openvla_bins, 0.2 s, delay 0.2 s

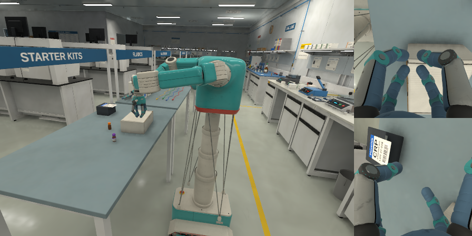R -372 -153 1437, -66 51 56, 42 86 -29, 42, tips 0 -28 123, 95 0 110, 0 27 123, -93 0 112. L -234 -18 1091, -4 93 36, -77 20 -60, 19, tips 0 17 123, 17 0 123, 0 -16 123, -16 0 123. Base. Camera 538, 4 -93 -36

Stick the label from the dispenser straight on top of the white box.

120 127 130 143 104 123 85 128 128 128 128 128 128 128 128 128 128 128 128 128 128 128 127 128 128 39 128 128 128 128 128 128 128 128 128 128 128 128 128 128 128
